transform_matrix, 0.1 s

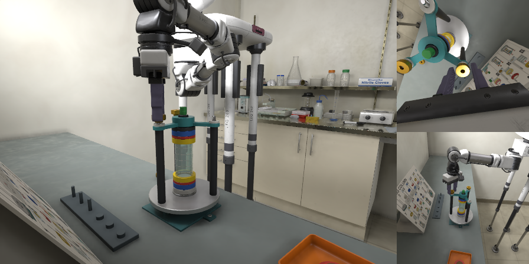R 755 370 241, 0 0 -100, 73 68 0, 36. Base. Camera 1073 735 302, -76 -62 -20, -63 78 0
matrix: -0.684 0.729 0.003 0.755 0.729 0.684 -0.004 0.370 -0.005 0.000 -1.000 0.241; gripper: 0.036
base: 0.000 0.000 0.000

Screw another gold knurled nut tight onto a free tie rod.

matrix: -0.919 0.393 0.005 0.755 0.393 0.919 -0.002 0.370 -0.005 0.000 -1.000 0.241; gripper: 0.019
